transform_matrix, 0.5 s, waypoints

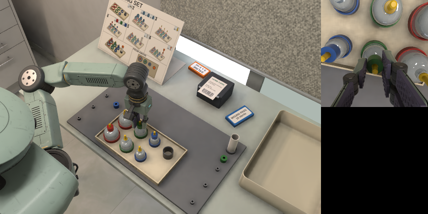R 587 -41 96, 0 0 -100, -18 98 0, 23. Base. Camera 59 -514 1044, 52 37 -77, 59 -81 0
matrix: -0.984 -0.178 0.002 0.587 -0.178 0.984 -0.002 -0.041 -0.002 -0.002 -1.000 0.096; gripper: 0.023
base: 0.000 0.000 0.000

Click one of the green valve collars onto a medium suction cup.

matrix: -0.984 -0.178 -0.001 0.588 -0.178 0.984 0.004 -0.040 0.000 0.004 -1.000 0.089; gripper: 0.013
